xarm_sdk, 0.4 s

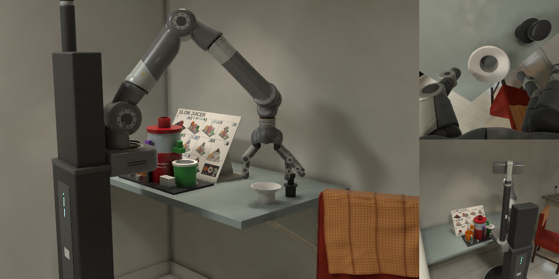R 492 -273 848, 0 0 -100, 75 -66 0, 125, tips 0 -75 176, 30 125 157, 0 73 179, -30 124 157. Base. Camera -757 -1759 1317, 55 82 -17, 83 -56 -1
arm.set_servo_cartesian([492.3, -272.5, 847.5, -179.9, 0.2, 48.7])
arm.set_gripper_position(700)
arm.move_thumb(0.0, -75.2, 176.4)
arm.move_index(30.3, 124.7, 156.8)
arm.move_middle(0.0, 73.5, 178.6)
arm.move_ring(-30.3, 124.5, 156.9)
base.move(0.0, 0.0, 0.0)

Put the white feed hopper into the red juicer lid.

arm.set_servo_cartesian([493.3, -272.2, 825.0, -179.9, 0.2, 48.7])
arm.set_gripper_position(704)
arm.move_thumb(0.0, -75.6, 176.3)
arm.move_index(30.3, 124.3, 157.1)
arm.move_middle(0.0, 73.8, 178.5)
arm.move_ring(-30.3, 124.4, 156.8)
